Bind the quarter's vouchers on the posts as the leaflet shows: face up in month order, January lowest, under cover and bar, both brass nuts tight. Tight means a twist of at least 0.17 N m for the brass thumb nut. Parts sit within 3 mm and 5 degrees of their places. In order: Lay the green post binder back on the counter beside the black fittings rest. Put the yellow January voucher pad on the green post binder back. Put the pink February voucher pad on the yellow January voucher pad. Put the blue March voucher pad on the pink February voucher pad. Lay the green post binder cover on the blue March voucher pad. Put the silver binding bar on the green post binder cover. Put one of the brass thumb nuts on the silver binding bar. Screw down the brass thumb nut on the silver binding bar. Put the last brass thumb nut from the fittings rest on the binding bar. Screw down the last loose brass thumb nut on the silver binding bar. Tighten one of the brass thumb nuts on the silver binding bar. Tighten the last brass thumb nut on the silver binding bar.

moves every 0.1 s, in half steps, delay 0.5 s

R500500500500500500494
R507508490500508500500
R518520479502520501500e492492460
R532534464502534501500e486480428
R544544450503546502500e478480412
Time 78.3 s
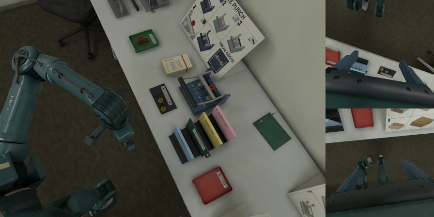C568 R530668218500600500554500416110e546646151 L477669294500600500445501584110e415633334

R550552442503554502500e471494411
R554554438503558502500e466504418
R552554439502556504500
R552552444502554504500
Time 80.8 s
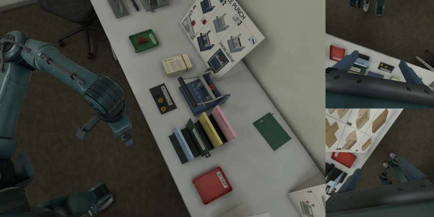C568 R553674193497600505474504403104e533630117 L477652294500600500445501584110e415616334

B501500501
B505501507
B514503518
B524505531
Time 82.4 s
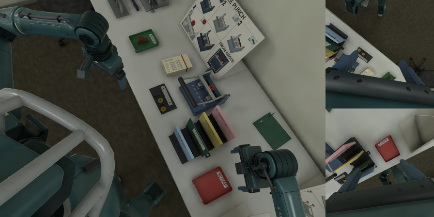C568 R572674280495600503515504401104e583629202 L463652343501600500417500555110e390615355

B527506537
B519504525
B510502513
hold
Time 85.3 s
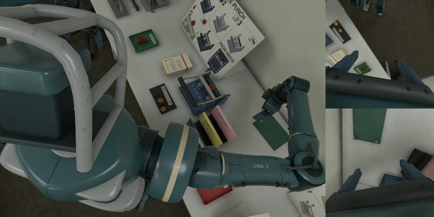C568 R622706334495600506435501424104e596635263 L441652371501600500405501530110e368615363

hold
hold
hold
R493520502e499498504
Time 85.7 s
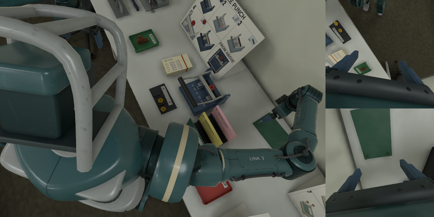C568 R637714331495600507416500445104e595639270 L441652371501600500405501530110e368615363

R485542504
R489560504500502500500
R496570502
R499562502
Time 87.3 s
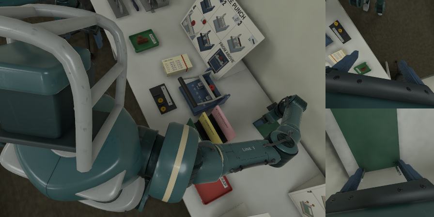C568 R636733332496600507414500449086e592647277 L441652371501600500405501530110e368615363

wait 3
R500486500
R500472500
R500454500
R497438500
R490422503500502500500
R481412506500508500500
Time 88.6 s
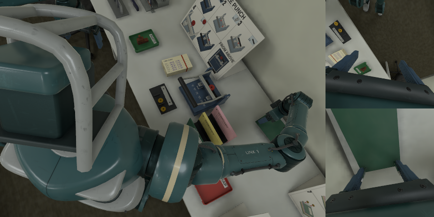C568 R636722332496600507414500449084e595640271 L441652371501600500405501530110e368615363

R417450521498536503500
R413454523498536503500
R412458522499536502500
R411460523499536502500
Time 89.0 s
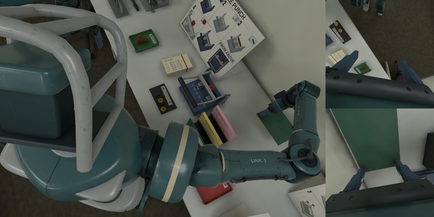C568 R627705335497600507408500461084e596633262 L441652371500600500405500530110e368615363

R411462523499538502500
R411462523499538502500
R415464521499536502500e501494528
R423468520498532503500
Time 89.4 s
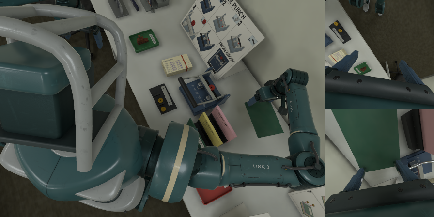C568 R609694339498600507401499487084e596631260 L441652371500600500405500530110e368615363

R439474515499526502500
R456480510499518502500
R476488505499510502500
hold
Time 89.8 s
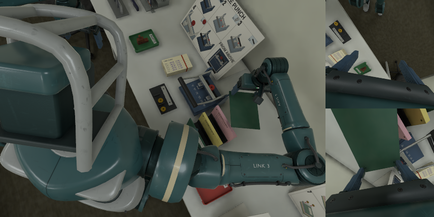C568 R589685344500600507401499515084e596630264 L441652371500600500405500530110e368615363

hold
hold
hold
B499502498
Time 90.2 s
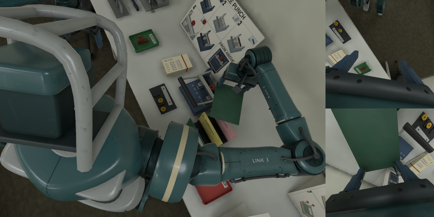C568 R577680347500600506405498531084e596630269 L441652371501600500405501530110e368616363

B499507494
B498512489
B497517485
B497522481
B497526478
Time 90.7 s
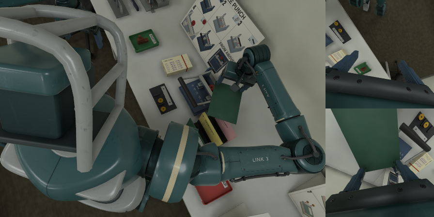C568 R577680346500600506405498532084e596630269 L441652371500600500405500530110e368616363

B496529475
B495532472
B495534470
B495536468
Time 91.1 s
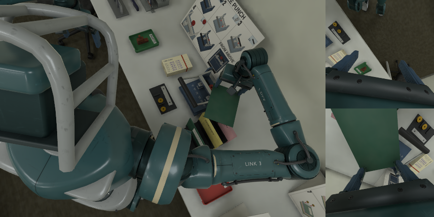C568 R574680342500600506407498536084e589630264 L439652373500600500406500534110e365616368

B495537467
B495537467
B495537468
B496536469
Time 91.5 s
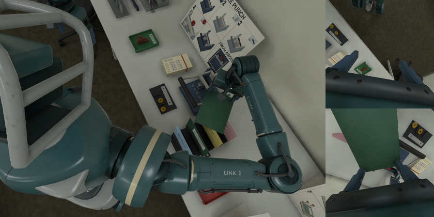C568 R566680335501600506410498544084e574630256 L434652377500600500409500542110e360616378

B496534470
B496531472
B496528474
B496525478
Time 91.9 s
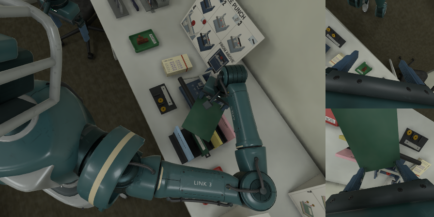C568 R556680327501600506415498553084e557630248 L429652382500600500414500551110e355616390

B497521481
B497517485
B498512489
B499507494
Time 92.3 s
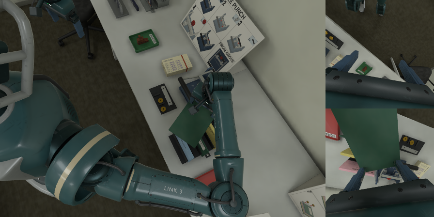C568 R547680322502600506420498560084e541630242 L425652387501600500418501558110e353616401

hold
hold
hold
R500500500
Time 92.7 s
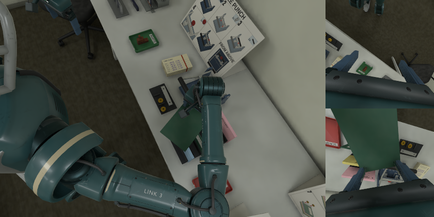C568 R541680319502600506423498563084e532630239 L423652390501600500421501562110e351616407

hold
hold
hold
R490508517500502500500
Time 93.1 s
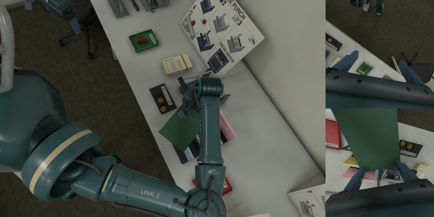C568 R541680318502600506423498564084e531630239 L423652390500600500421501562110e351616408

R479518539500506500500
R469528559500508500500
R463532570500510500500
R460536578500510500500
R458536581500510500500
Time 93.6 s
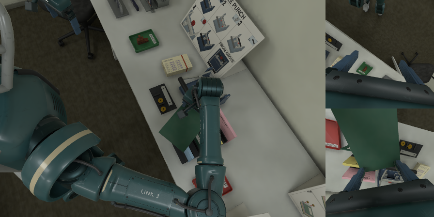C568 R540681320502600506423498564084e531630241 L423652390501600500421500562110e351616408

R458538581498510499500
R458538581498510499500
R458538581501510498500
R458538581501512498500
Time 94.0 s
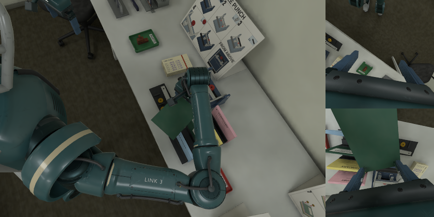C568 R533688334503600506428498569084e534634255 L423652390500600500421500562110e351616408

R456538580500512500500e478516583
R458536581500510500500
R458536581501510498500
R458538581501510498500
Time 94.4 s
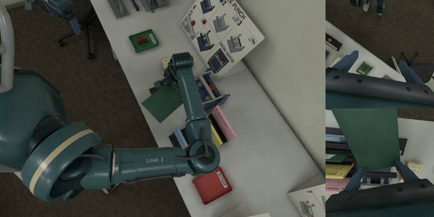C568 R523696352504600505434500575084e532640274 L423652390500600500421500562110e351616408

R459540579501510498500
R459540579500510500500
R461540576502510501500
R465538568501510498500
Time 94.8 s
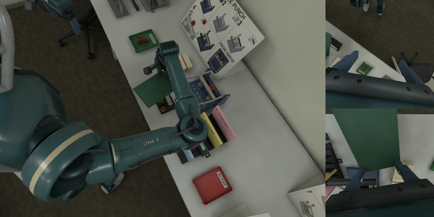C568 R514704369506600504440500580084e526644292 L423652390500600500421500562110e351616408

R474536548501506498500
R485532527
R497520510502502501500
hold
